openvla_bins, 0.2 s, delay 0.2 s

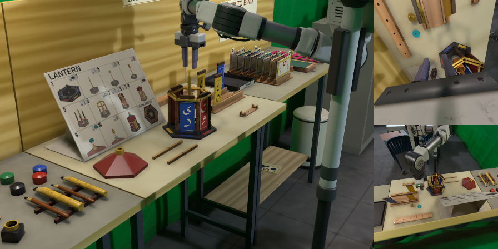R 12 -227 1805, 0 93 38, 81 22 -55, 32. Base. Camera 677, 0 -93 -38

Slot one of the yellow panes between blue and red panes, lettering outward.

138 120 149 128 127 128 74 128 128 128
